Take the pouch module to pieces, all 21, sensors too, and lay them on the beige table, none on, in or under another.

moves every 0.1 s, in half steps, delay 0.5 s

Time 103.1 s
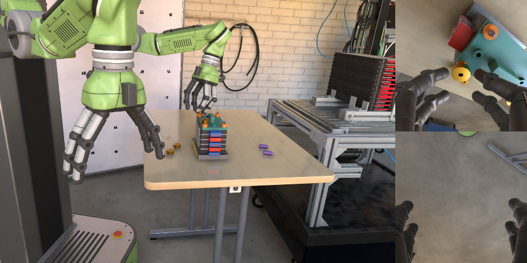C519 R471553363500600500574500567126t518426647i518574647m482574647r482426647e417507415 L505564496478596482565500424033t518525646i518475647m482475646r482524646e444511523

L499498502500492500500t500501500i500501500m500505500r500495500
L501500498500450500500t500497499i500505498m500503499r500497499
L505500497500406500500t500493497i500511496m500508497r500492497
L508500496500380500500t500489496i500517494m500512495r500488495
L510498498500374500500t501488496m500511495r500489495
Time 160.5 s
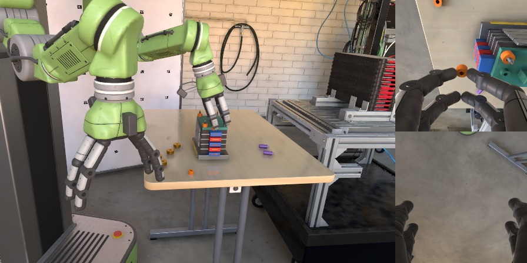C519 R472564363500600500574500567126t518426647i518574647m482574647r482426647e417519415 L521566454535593506486499599012t518514646i518487646m482492644r482508644e444515503

L497520503i500513494
L500506503t500491497i500514494m500507497r500493497
Lt500491497i500512495m500506498r500494498
Lt500490496i500513495m500507497r500493497
hold
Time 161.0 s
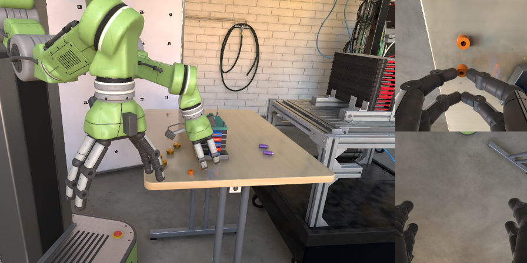C519 R472564363500600500574500567126t518426647i518574647m482574647r482426647e417519415 L516591443534594507484499599010t518514646i518487646m482494643r482507644e444520497

L499500502
hold
hold
hold
L499498502
hold
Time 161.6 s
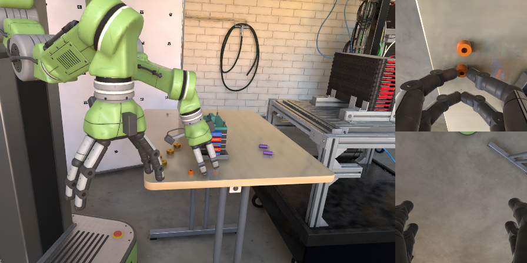C519 R471564363500600500574500567126t518426647i518574647m482574647r482426647e417519415 L515594443535594506484500599010t518514646i518488645m482494644r482506644e444520497

hold
hold
Lt500491497
L499502504t500496499i500506498m500503499r500497499
L499504504t500501500i500500501m500499500r500501500
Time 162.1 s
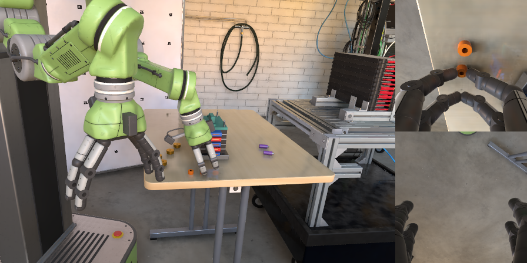C519 R472564363500600500574500567126t518426647i518574647m482574647r482426647e417519415 L515594442535594506484500599010t519513646i518488645m482494644r482506644e444520497

L499504504i500499500
L499502504t500502500i500499500m500498500r500502500
L499494504t500502500i500498500m500498500r500502500
L499478504t500504500i500497500m500497500r500503500
L499444510t500506500i500494500m500491501r500509501
